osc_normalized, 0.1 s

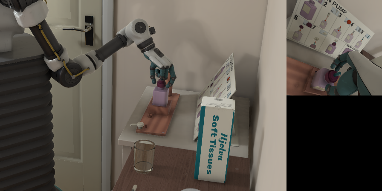R 518 -301 130, 0 1 -100, 48 -88 -1, 42, tips 15 18 124, 24 75 125, 6 76 126, -10 40 65, -22 39 59. Base. Camera -581 -1589 823, 56 72 -41, 80 -60 4

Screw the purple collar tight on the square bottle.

[0.000, 0.000, 0.000, 0.002, 0.003, 0.293, 0.12, 0.000, 0.000, 0.000, 0.000, 0.000, 0.000, 0.000, 0.000, 0.000, 0.000, 0.000, 0.000, 0.000, 0.000, 0.000, 0.000, 0.000, 0.000]
